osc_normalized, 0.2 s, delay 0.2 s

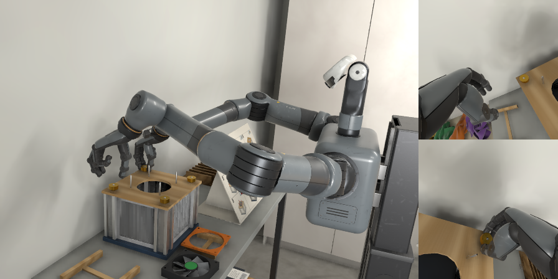R 691 37 193, -1 1 -100, 91 -41 -1, 21, tips 15 27 123, 25 66 125, 6 63 124, -13 41 59. L 638 321 284, 1 0 -100, -99 -13 0, 44, tips 17 -17 123, 26 -77 124, 6 -77 125, -13 -40 67. Base. Camera 61 1182 697, 32 -90 -29, -94 -35 6

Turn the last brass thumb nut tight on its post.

[0.000, 0.000, 0.000, -0.003, -0.001, -0.063, 0.87, 0.007, 0.007, -0.003, 0.000, 0.000, 0.000, 0.000, 0.000, 0.000, 0.000, 0.000, 0.000, 0.000, 0.000, 0.000, 0.000, 0.000, 0.000, 0.08, 0.000, 0.000, 0.000, 0.000, 0.000, 0.000, 0.000, 0.000, 0.000, 0.000, 0.000, 0.000, 0.000, 0.000, 0.000]
